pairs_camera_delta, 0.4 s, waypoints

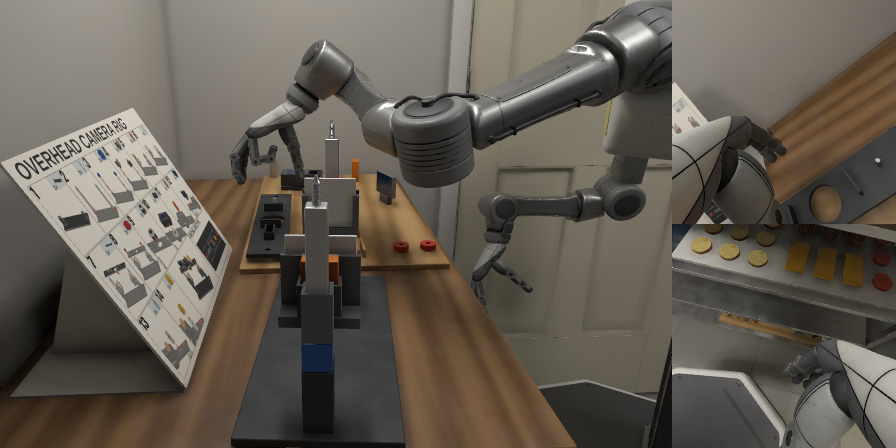R 425 191 1339, 52 85 -7, -81 52 28, 104, tips 9 -10 133, 25 112 135, 7 113 135, -11 113 131. L -127 -96 1045, 1 95 32, 100 -3 6, 97, tips 9 5 134, 25 -108 135, 7 -108 135, -11 -44 71. Base. Camera 1177, 0 -94 -33

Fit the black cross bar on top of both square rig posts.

R: position x=+0 y=+0 z=+0 thumb thumb_x=+0 thumb_y=+0 thumb_z=+0 index index_x=+0 index_y=+0 index_z=+0 ring ring_x=+0 ring_y=+0 ring_z=+0 | L: position x=-4 y=+42 z=+28 rotation rx=+0.8 ry=+0.0 rz=+0.5 grip=+1 thumb thumb_x=+0 thumb_y=+0 thumb_z=+0 index index_x=+0 index_y=+1 index_z=+0 middle middle_x=+0 middle_y=+0 middle_z=+0 ring ring_x=+0 ring_y=+0 ring_z=-1 | base forward=+0 left=+0 turn_left=+0.0
